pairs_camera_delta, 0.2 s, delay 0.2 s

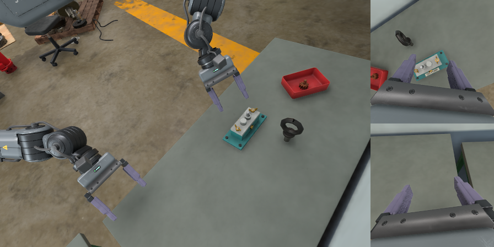R -150 195 530, 70 71 9, -60 65 -48, 94. L 140 -69 608, 51 80 32, -86 45 25, 70. Base. Camera 1456, -20 -58 -79

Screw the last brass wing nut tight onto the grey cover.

R: position x=+0 y=+0 z=+0 rotation rx=-0.1 ry=+0.0 rz=+0.1 | L: position x=-8 y=-11 z=-4 rotation rx=-4.7 ry=+3.7 rz=-1.2
